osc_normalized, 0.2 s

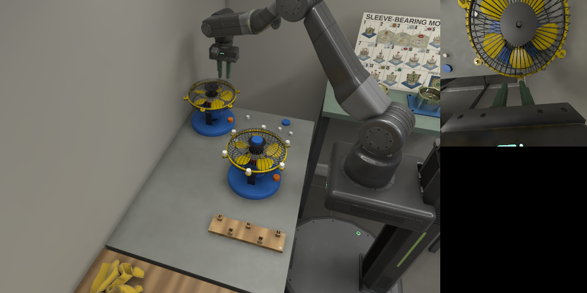R 642 -309 179, 0 0 -100, 100 0 0, 25. Base. Camera 287 779 862, 24 -68 -69, -95 -31 -2

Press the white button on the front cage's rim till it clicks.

[-0.002, -0.003, -0.025, 0.000, 0.000, 0.000, 0.55, 0.000, 0.000, 0.000]
